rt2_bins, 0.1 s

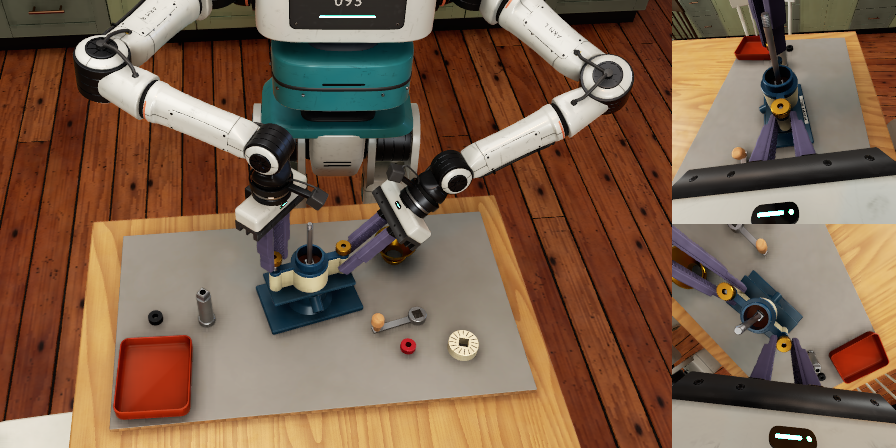R 465 -133 167, 0 0 -100, 78 -63 0, 26. L 424 -7 104, 23 -71 -66, -95 -30 0, 22. Base. Camera 1342 -95 1254, -66 5 -75, 4 100 3

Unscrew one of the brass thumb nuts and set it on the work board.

0 131 126 136 128 128 118 255 128 128 128 128 128 128 182 128 128 128
